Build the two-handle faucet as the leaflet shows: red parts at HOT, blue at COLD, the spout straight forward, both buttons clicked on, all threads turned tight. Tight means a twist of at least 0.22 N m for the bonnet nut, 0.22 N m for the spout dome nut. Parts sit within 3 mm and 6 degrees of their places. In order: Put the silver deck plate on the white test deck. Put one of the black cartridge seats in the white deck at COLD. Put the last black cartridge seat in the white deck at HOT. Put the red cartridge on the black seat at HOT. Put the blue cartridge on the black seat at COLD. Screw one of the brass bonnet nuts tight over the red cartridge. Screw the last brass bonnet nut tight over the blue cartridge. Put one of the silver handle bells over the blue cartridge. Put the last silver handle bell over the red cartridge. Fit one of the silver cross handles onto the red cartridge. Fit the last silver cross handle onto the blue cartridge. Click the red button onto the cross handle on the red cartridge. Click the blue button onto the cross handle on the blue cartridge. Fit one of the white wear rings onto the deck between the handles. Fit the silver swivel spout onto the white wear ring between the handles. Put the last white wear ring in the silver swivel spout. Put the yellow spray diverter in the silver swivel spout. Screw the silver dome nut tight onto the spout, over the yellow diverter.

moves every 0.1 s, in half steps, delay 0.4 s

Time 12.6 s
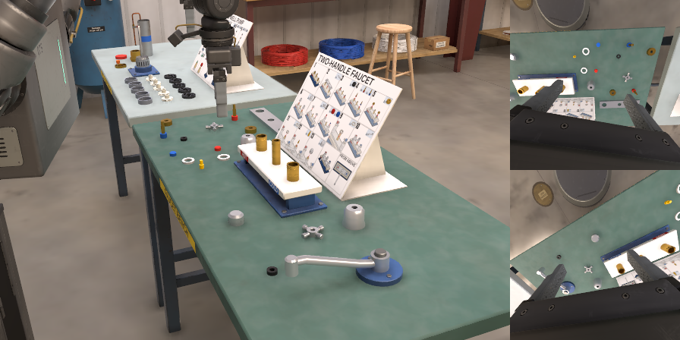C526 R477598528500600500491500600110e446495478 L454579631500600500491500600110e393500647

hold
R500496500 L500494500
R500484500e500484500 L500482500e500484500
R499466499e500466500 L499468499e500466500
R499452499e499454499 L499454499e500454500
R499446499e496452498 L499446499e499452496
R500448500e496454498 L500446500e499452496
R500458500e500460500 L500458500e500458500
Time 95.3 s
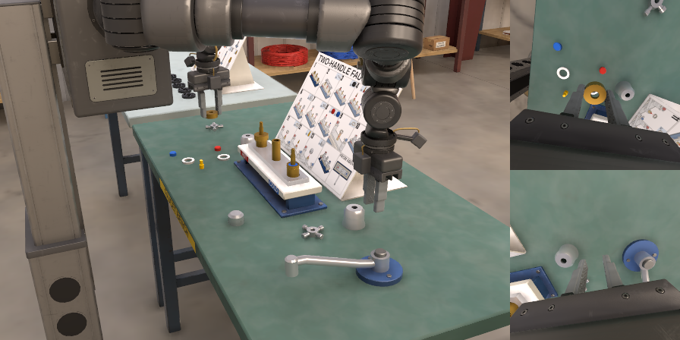C526 R556647505500600500535500406029e544543456 L466637628500600501587499550037e443544678

L573470390499468499500e586472395
L570474393499468499500e572478397
L572474392499468499500
L573480390500468500500
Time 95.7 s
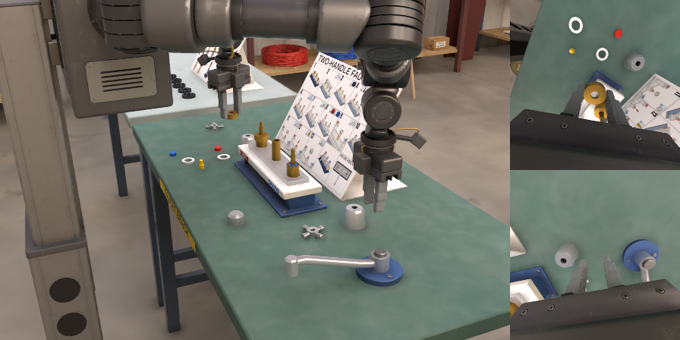C526 R556647505500600500535500406029e544543455 L479630608500600501575499566037e472534658

L573484390500470500500
L573494393499470499500
L570506396499472499500e532510395
L554524419499480499500
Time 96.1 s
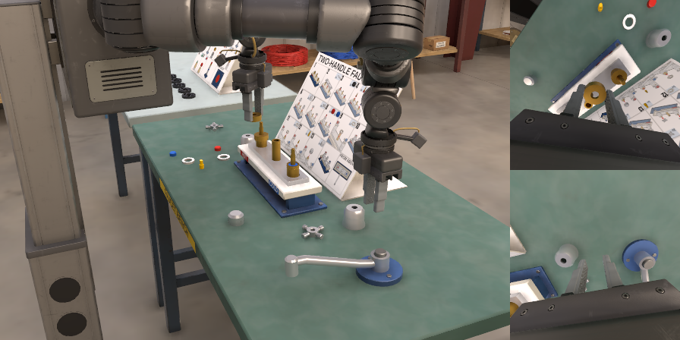C526 R556647505500600500535500406029e544543455 L496624582500600501554499584037e489529636

L535534447499488499500
L518536475
L507530496
hold
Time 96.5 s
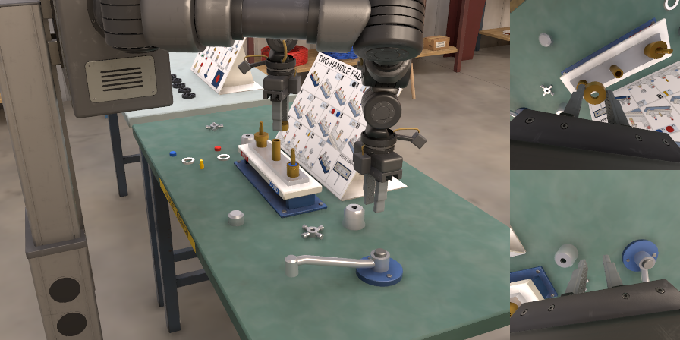C526 R556647505500600500535500406029e544543455 L512622559499600501534500594037e498530612

L499504501
hold
hold
L500512500
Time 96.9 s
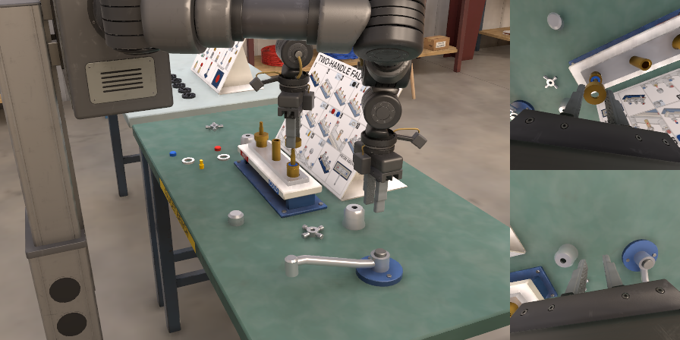C526 R556647505500600500535500406029e544543455 L517629551500600500529500596037e500536604

L499526501
L499534501
L500536503
L500534500
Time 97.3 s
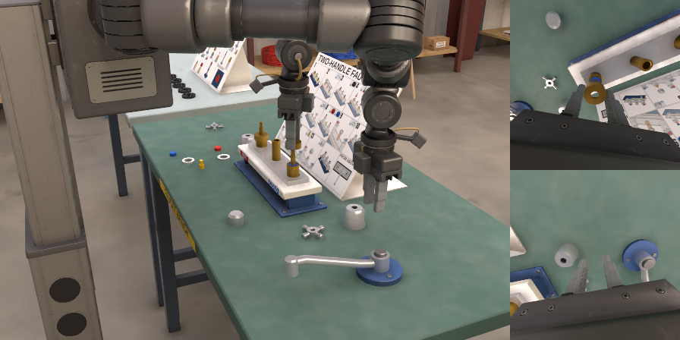C526 R556647505500600500535500406029e544543455 L517630551500600500529500596037e500536604

L500530500
L499524501
L499520501
L500512500
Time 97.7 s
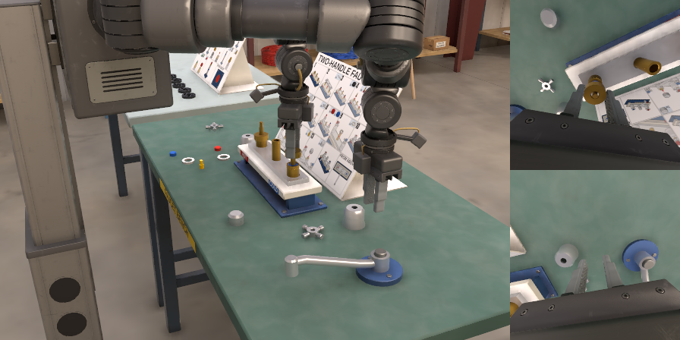C526 R556647505500600500535500406029e544543455 L517637551500600500529500596037e500541603

hold
hold
hold
L500504500500548500500e503484489
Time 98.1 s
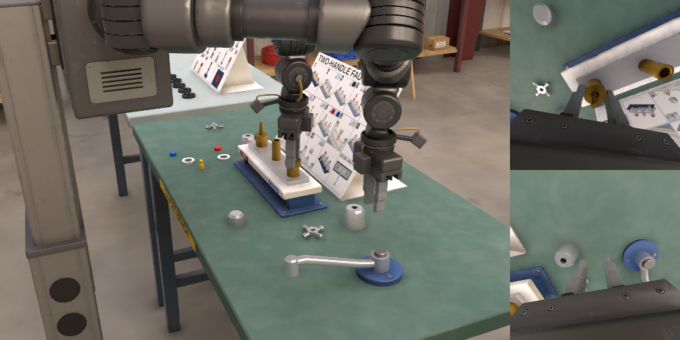C526 R556647505500600500535500406029e544543455 L517642551500600500529500596037e500545603

L500504500500598500500
L500504500500620500500
L500504500500622500500e502466482
L500504500500622500500
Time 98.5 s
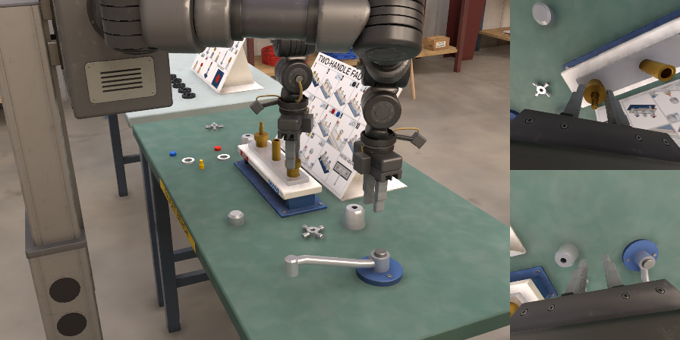C526 R555647505500600500535500406029e544543455 L517642551500600500533500594037e500546603

L500504500501622499500e502484490
L500504500500622500500e500506500
L500504500500622500500
L500504500500624500500e500500497
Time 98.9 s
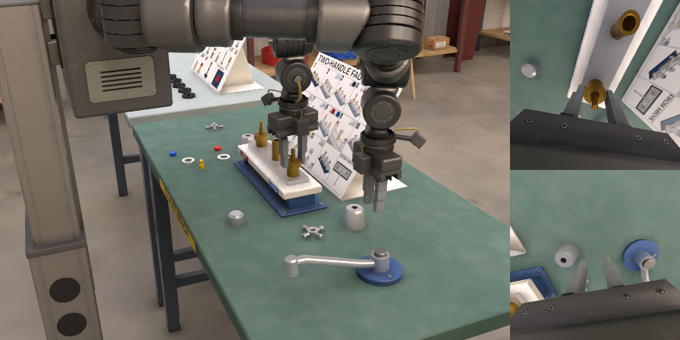C526 R555647505500600500535500406029e544543455 L517642551500600500593500536037e500539600

L500504500500622500500e500508503
L499504499500622500500e500506500
L499504499500624500500e501506501
L499504499500622500500
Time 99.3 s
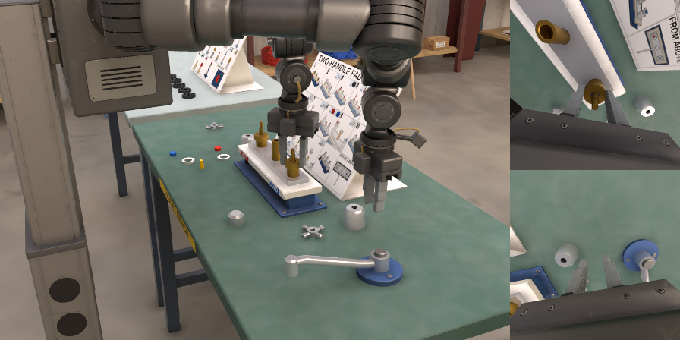C526 R555647505500600500535500406029e544543456 L517642551500600500586500450037e500536598

L499504499500622500500e500500497
L499504499500622500500e500508503
L499504499500622500500e500504500
L499504499500624500500e500506500
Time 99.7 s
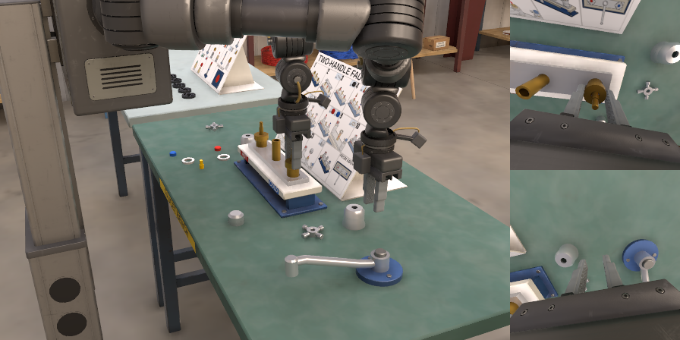C526 R556647505500600500535500406029e544543456 L517642551500600500514500401037e500537598

L499504499501622501500e501512501
L499504499500620500500
L499504499500622500500e501504501
L500504500500622500500
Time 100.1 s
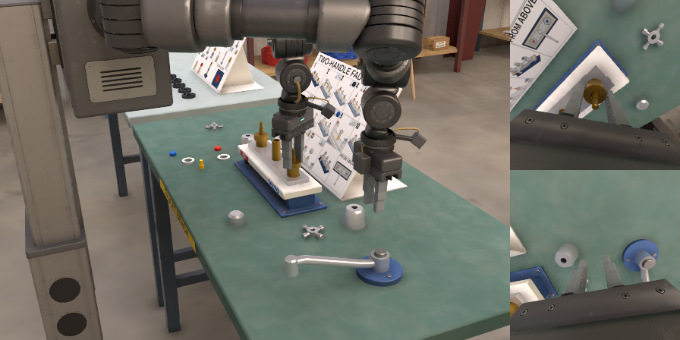C526 R555647505500600500535500406029e544543455 L517643551500600500432500427037e500536598

L500504500500616500510e500504500
L500504500500574500508
hold
L500500500500504500500
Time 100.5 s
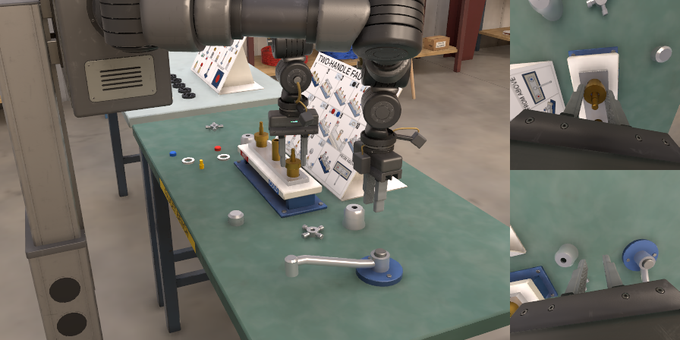C526 R555647505500600500535500406029e544543455 L517643551500600500400500507037e500537598

L499498501500492500500
L499498501500450500500
L499500501500406500500
L500500500500384500500
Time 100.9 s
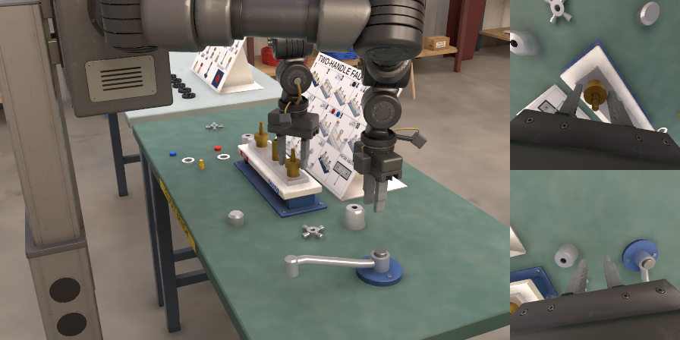C526 R556647505500600500535500406029e544543455 L517643551500600500413500549045e500537598

L500500500500378500500
L500500500500378500500
L500500500500378500500
L500500500501380499500
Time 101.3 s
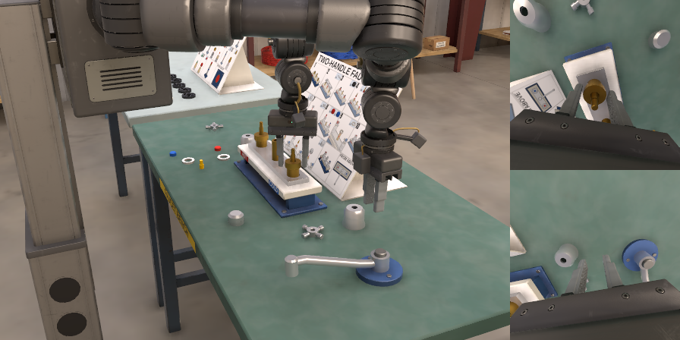C526 R555647505500600500535500406029e544543455 L517643551500600500400500505045e500540600

L500500500501380499500e499512501
L499500499500380500500e500504500
L499500499500380500500e500496500
L499500501500380500500e500502500
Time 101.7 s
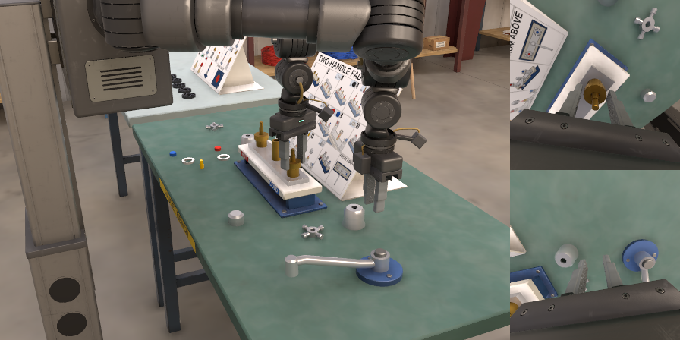C526 R556647505500600500535500406029e544543455 L517643551500600500434500425045e500547603

L500498500500378500500e500498500
L500500500500378500500e500498500
L500500500500380500500e500498500
L500500500500378500500e500500500
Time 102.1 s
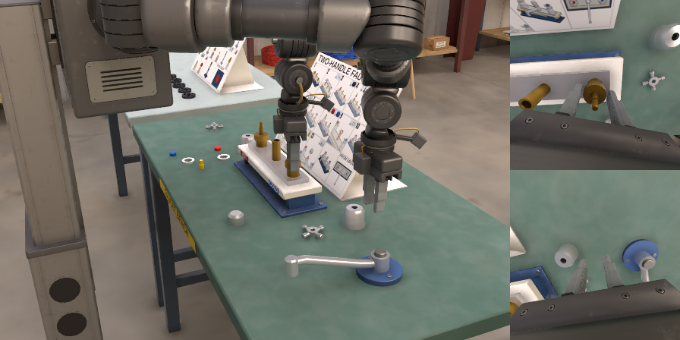C526 R556647505500600500535500406029e544543455 L517643551500600500517500402045e499549603

L499500501500378500500e500502500
L499500501500380500500e502498496
L500500500500378500500e500500500
L500500500500378500500e500498500
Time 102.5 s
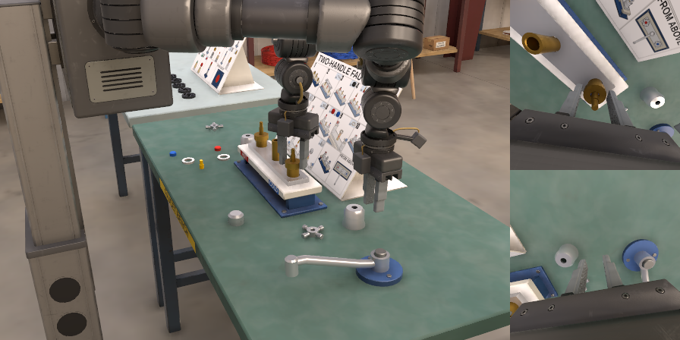C526 R556647505500600500535500406029e544543455 L517643551500600500588500452045e499549603

L500500500500380500500e500502500
L500498500500378500500e502496496
L499500501500386500460
L499500501500430500460
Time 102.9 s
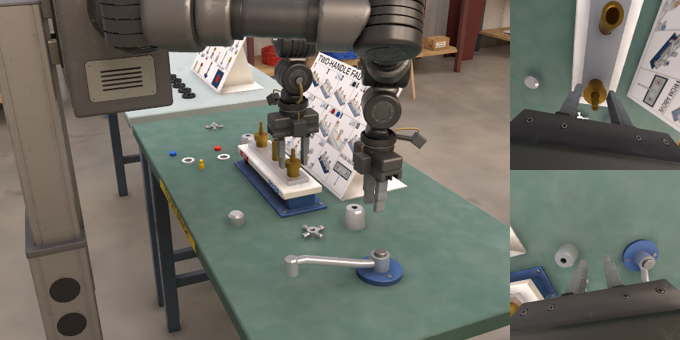C526 R555647505500600500535500406029e544543455 L517643551500600500592500539045e499549603

L500502500500472500460
L500500500500496500461
hold
hold
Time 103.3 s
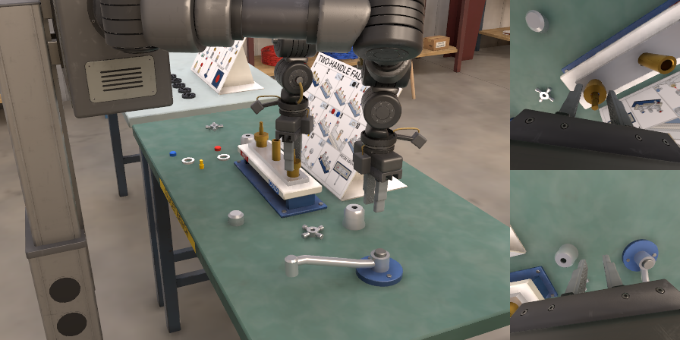C526 R556647505500600500535500406029e544543455 L517643551500600501534500594045e499549604

L500500500500500500500
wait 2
L500500500500550500500e502482496
L500502500500600500500
L500502500500620500500
L500502500500620500500e505464485
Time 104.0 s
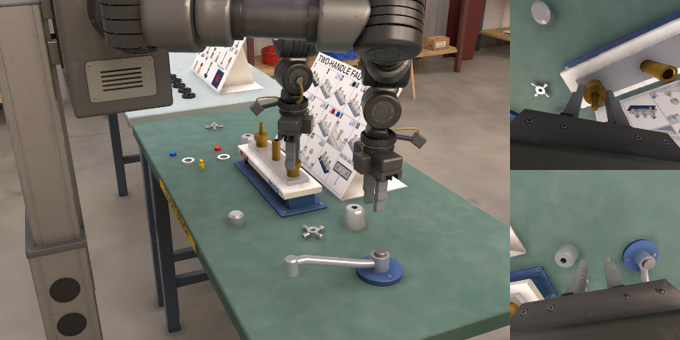C526 R556647505500600500535500406029e544543455 L517643551500600500529500596037e499551604

L500502500500622500500
L500502500500620500500
L499502499500622500500
L499502499500622500500
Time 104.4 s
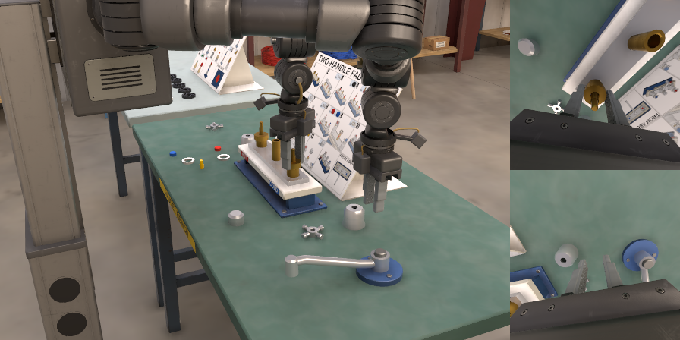C526 R555647505500600500535500406029e544543456 L517643551500600500576500565037e500546602

L499502499501622501500e502486487
L499502499501622501500e502500496
L499502499500622500500e500504500
L499502499500620500500e501500501
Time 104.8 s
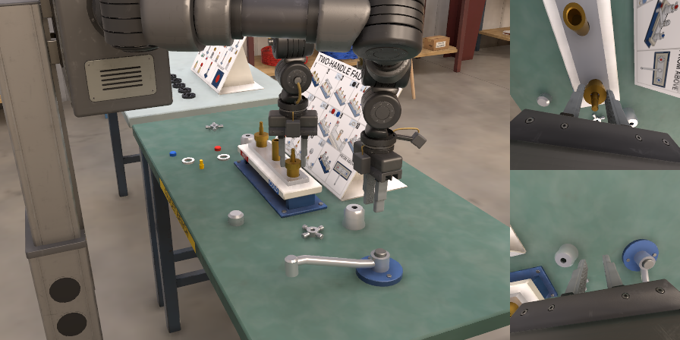C526 R555647505500600500535500406029e544543455 L517643551500600500598500481037e500539599

L499502499500622500500e500504500
L500502500500622500500e500502500
L500502500500620500500e500502500
L500502500500620500500e500502500
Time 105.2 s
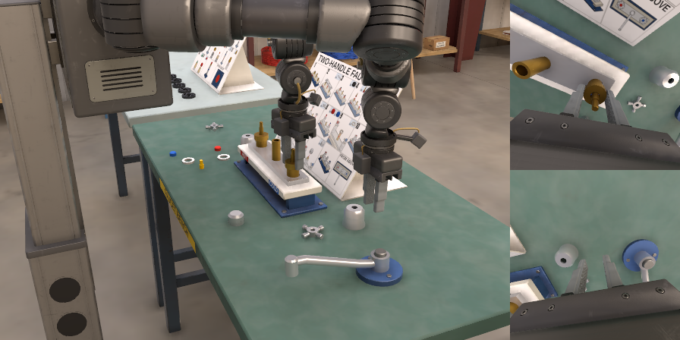C526 R556647505500600500535500406029e544543455 L517643551500600500546500411037e500537598

L500502500500622500500e500500500
L500502500500622500500e501502501
L500502500500622500500e500504500
L500502500500622500500e500500497
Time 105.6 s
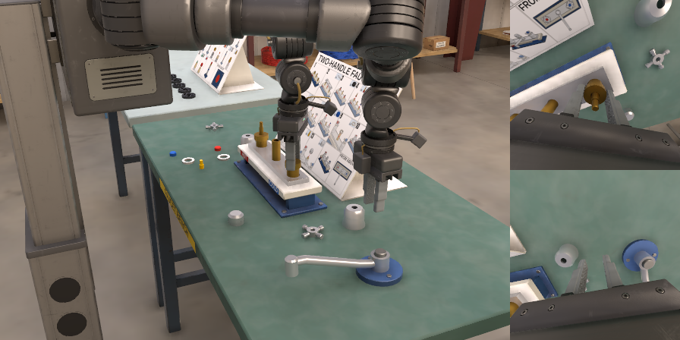C526 R556647505500600500535500406029e544543456 L517643551500600500459500409037e500537598

L500502500501620499500e500502497
L500502500501614499510e500500497
L500502500500570500508
L500502500500528500500
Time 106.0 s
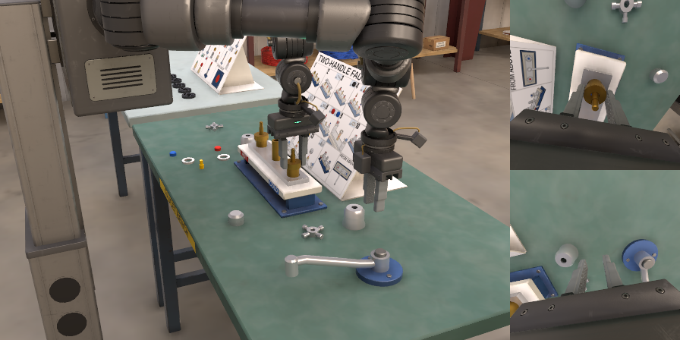C526 R556647505500600500535500406029e544543456 L517643551500600500403500475037e500537598

hold
L500498500500492500500
L500498500500450500500
L500498500500404500500
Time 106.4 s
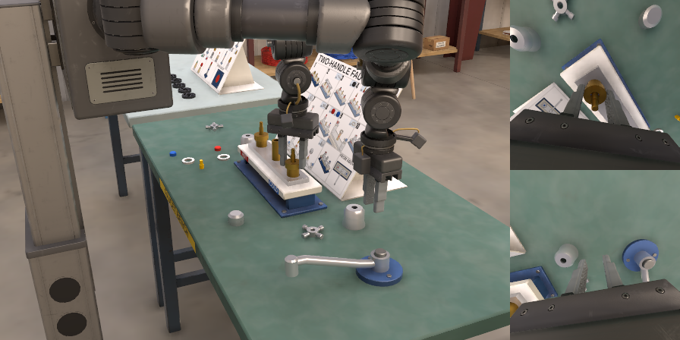C526 R555647505500600500535500406029e544544455 L517643551500600500412500547038e500537598

L499498501500382500500
L501498501500380500500
L500500500500380500500
L500500500501380499500
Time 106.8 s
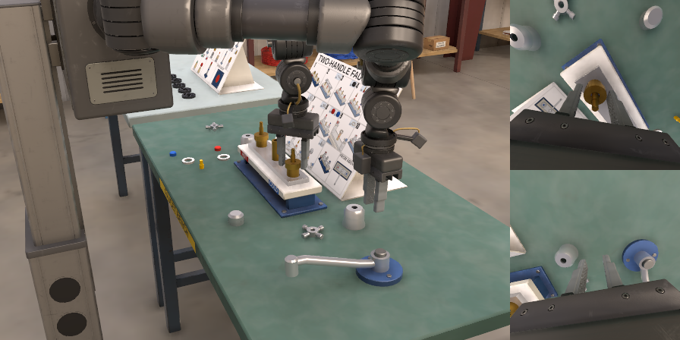C526 R556647505500600500535500406029e544544455 L517643551500600500407500536045e500538598

L497500500501380499500
L497500500500378500500e497526506
L500502500500376500500e499510501
L501502501500378500500e502496496
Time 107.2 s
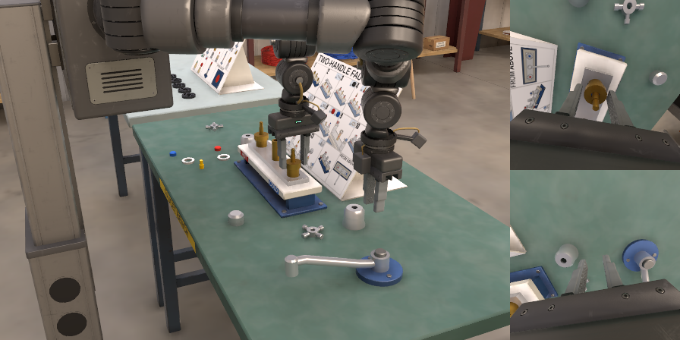C526 R556647505500600500535500406029e544544455 L517643551500600500413500451045e500545602

L500500500500380500500e500500500
L500498500501378499500e499500501
L499500501501378499500e499504501
L499500499500380500500e500494500
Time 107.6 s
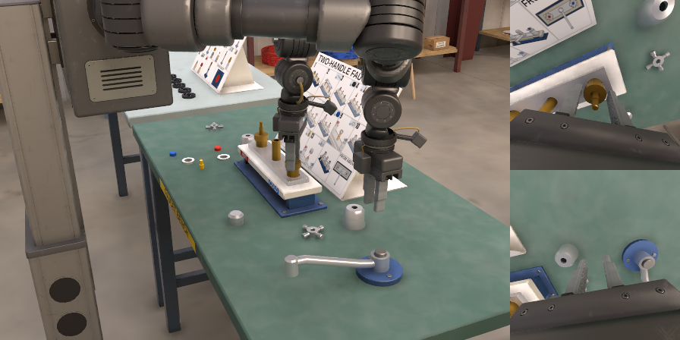C526 R556647505500600500535500406029e544543455 L517643551500600500485500401045e499550604

L499500499500378500500e500500500
L500500500500378500500e500498500
L500500500500378500500e500500500
L500498500500378500500e500496500
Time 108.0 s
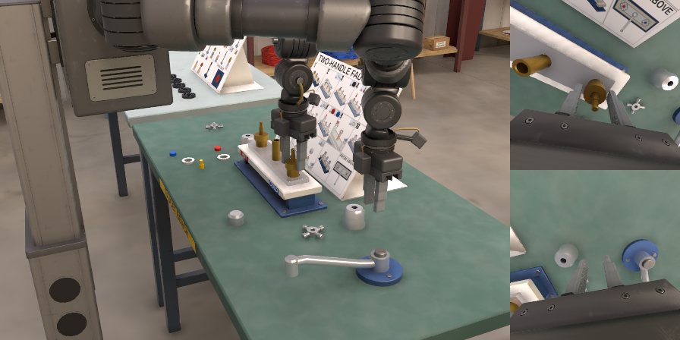C526 R556647505500600500535500406029e544543456 L517643551500600501567500426045e499550603

L499500501500378500500e500506500
L499500501500380500500e500502500
L500500500500380500500e500502500
L500500500500388500460e500498500
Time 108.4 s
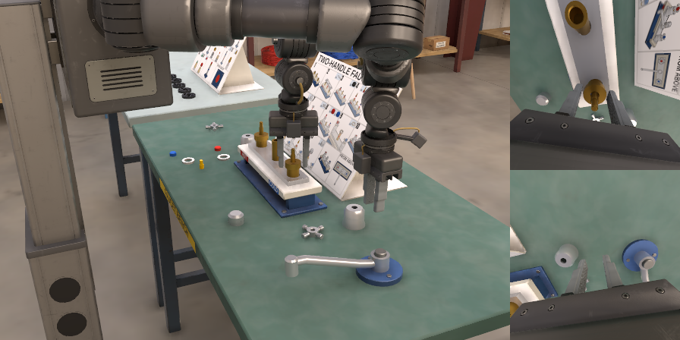C526 R556647505500600500535500406029e544543455 L517643551500600500600500506045e499549603

L500500500500428500460
L500500500500474500460
L500500500500496500463
hold
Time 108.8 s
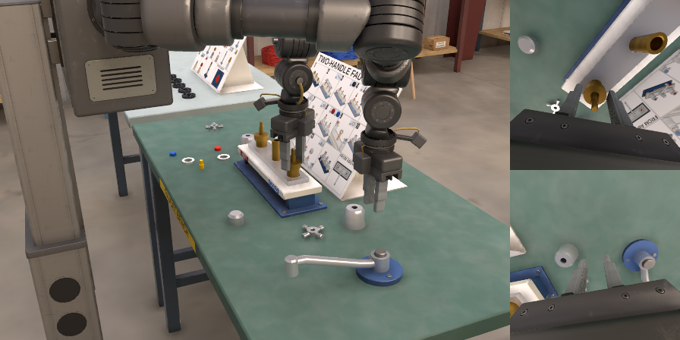C526 R556647505500600500535500406029e544543455 L517643551500600500557500582045e499550603

hold
L500500500500550500500e503484494
L500502500500600500500
L500502500500620500500e502464490
L500502500500622500500
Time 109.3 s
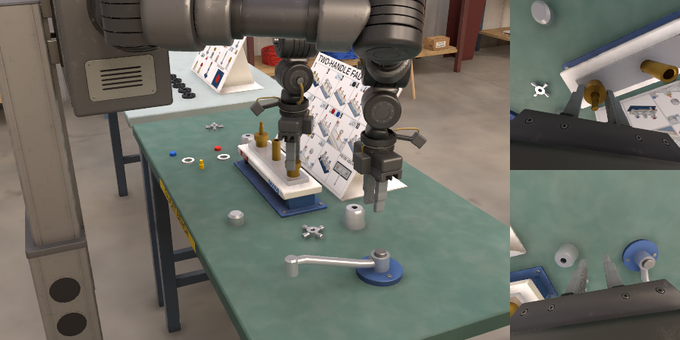C526 R556647505500600500535500406029e544543455 L517643551500600500528500596037e499550603

L500502500500622500500
L500502500500622500500e504468483
L500502500500622500500
Re500500500 L500502500500620500500e500486492
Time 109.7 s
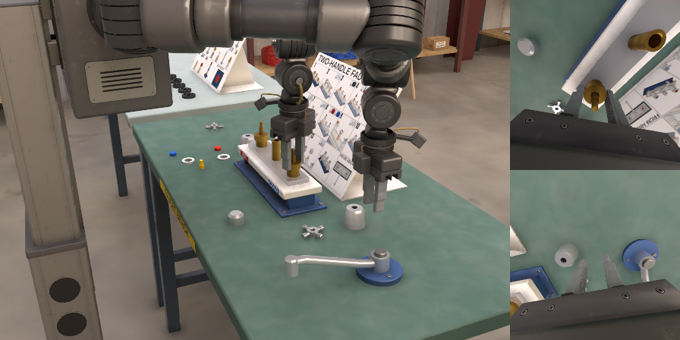C526 R555647505500600500535500406029e544543455 L517643551500600500576500565037e500545602

Re501500501 L500502500500620500500e500498497
L500502500500622500500e500498497
L500502500500622500500e500504500
L500502500500622500500e500502500
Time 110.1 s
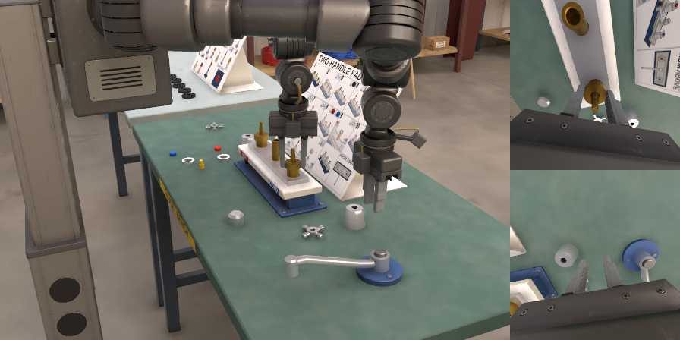C526 R555647505500600500535500406029e544543455 L517643551500600500598500480037e500538598

L500502500500620500500e500502500
L500502500500622500500e500502500
L500502500500620500500e500502500
L500502500500620500500e500504500
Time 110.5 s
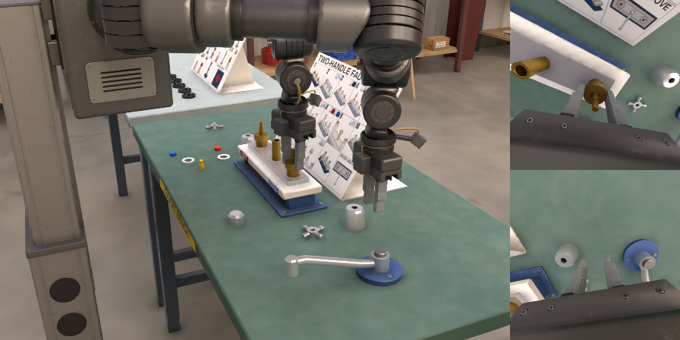C526 R555647505500600500535500406029e544543455 L517643551500600500546500411037e500538598

L500502500500622500500e500500497
L500502500500622500500e500500497
Re501502501 L500502500500622500500e500506500
Re501500501 L500502500500622500500e500504500
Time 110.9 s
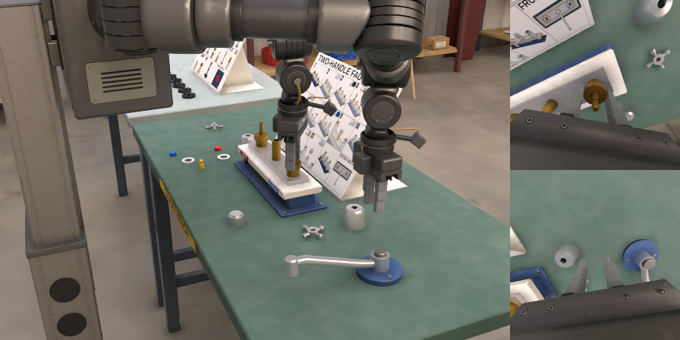C526 R555647505500600500535500406029e544543455 L517643551500600500460500408037e500538598

L500502500500620500500e501498499
L500502500500614500510e500508503
L500502500500570500508
L500502500500526500500
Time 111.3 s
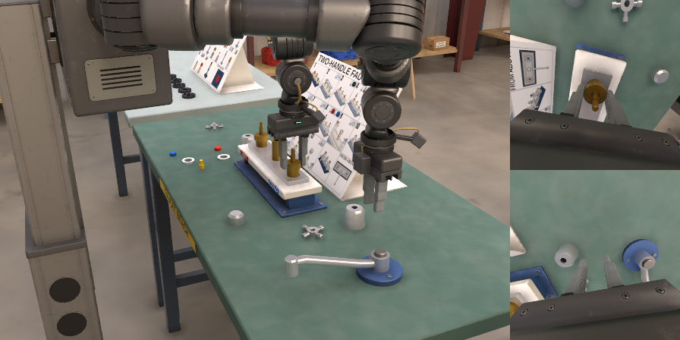C526 R555647505500600500535500406029e544543456 L517643551500600500403500475037e500538598

hold
L500498500500492500500
L499496499500450500500
L500498500500406500500
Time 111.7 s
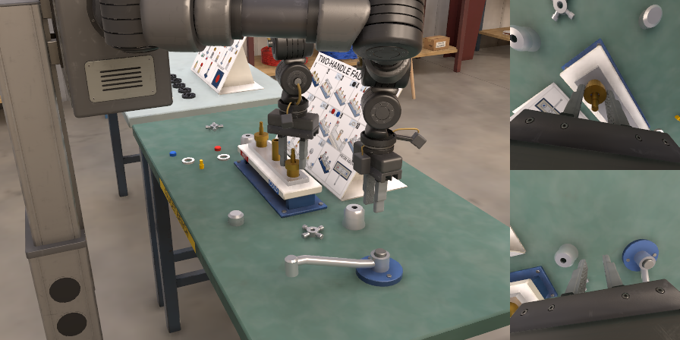C526 R555647505500600500535500406029e544543456 L517644551500600500412500547038e500538598

L500500503500386500500
L499500501500382500500
L500500500501380499500
L500500500501380499500
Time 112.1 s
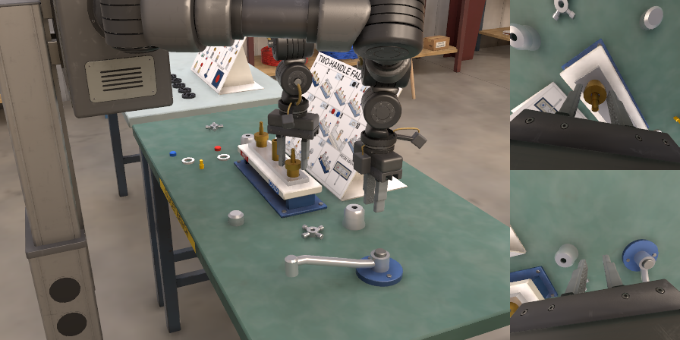C526 R556647505500600500535500406029e544543456 L517644551500600500406500535045e500539599

L499500499500382500500e497526508
L499500499500380500500e497514506
L500500500500382500500e500502500
L500500500500382500500e500498500
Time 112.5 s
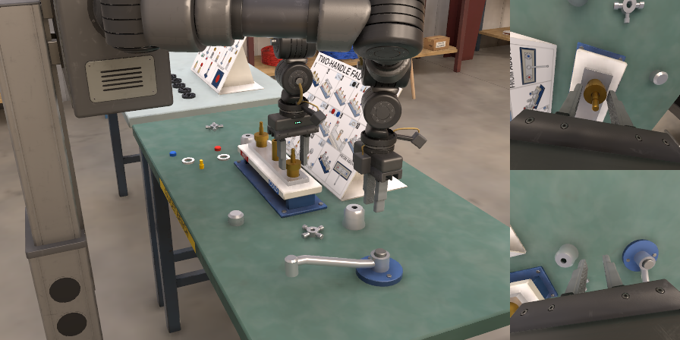C526 R556647505500600500535500406029e544543456 L517643551500600500413500451045e500546602

L499500501500380500500e501494499
L499498501501380499500
L500500500500380500500e500500500
L500500500500380500500e500500497
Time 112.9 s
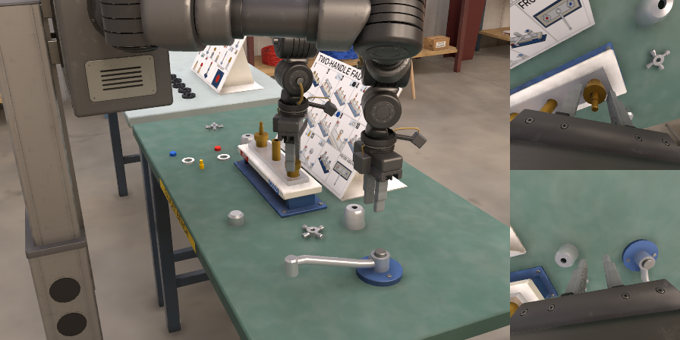C526 R556647505500600500535500406029e544543456 L517643551500600500482500402045e499550603

L500500500500382500500e502494496
L499500501500380500500e500502500
L500500500500380500500e500498500
L500500500500382500500
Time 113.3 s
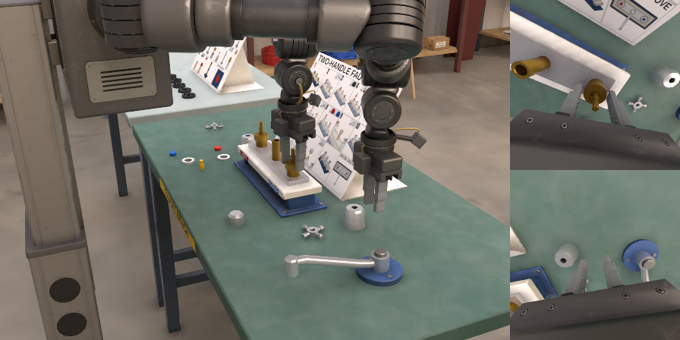C526 R556647505500600500535500406029e544543456 L517643551500600500564500424045e499550604

L500500500500382500500e500500500
L500500500500380500500e500492500
L500498500500382500500e500496500
L497500500500388500460
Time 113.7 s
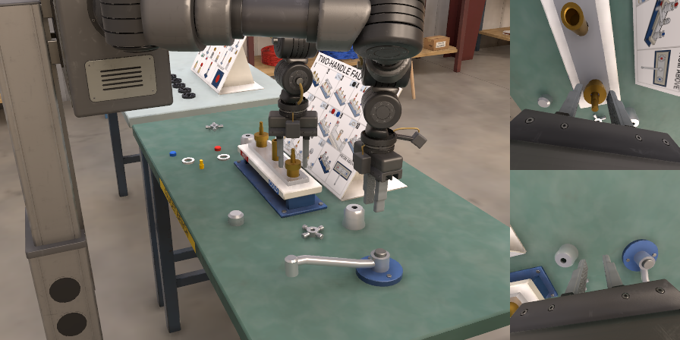C526 R556647505500600500535500406029e544543456 L517643551500600500600500502045e499549603

L499500501500430500460e498508504
L500502500500474500460
L500500500500496500490
L500500500500500500490
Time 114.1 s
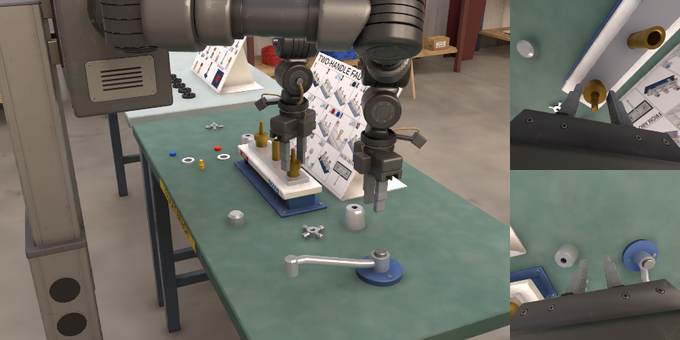C526 R556647505500600500535500406029e544543456 L517643551500600500562500578045e499550603

L500500500500502500490
hold
hold
hold
